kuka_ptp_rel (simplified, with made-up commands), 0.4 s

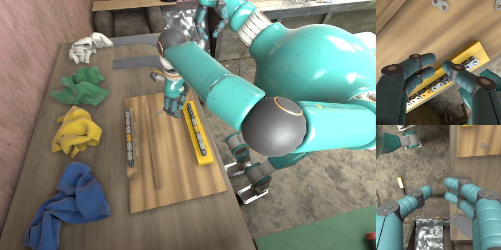R joints 154 94 -65 130 141 -110 91, 289 -231 229, 0 0 -100, 99 -17 0, 18, tips 0 -18 145, 12 17 146, -12 17 147. L joints 142 33 -84 87 -69 87 -58, 467 -80 73, -2 -1 -100, -77 -63 2, 10, tips 0 14 145, 12 -12 146, -12 -13 147. Torso joints 293. Base. Camera 601 334 550, -23 -57 -79, -93 38 1

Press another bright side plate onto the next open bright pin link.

R: PTP_REL {A1 -0.03, A2 -0.05, A3 -0.02, A4 0.00, A5 -0.03, A6 0.03, A7 0.01}
L: PTP_REL {A1 2.27, A2 -6.64, A3 -4.25, A4 -12.81, A5 2.92, A6 -2.11, A7 28.96}
L: GRIP(10.0)
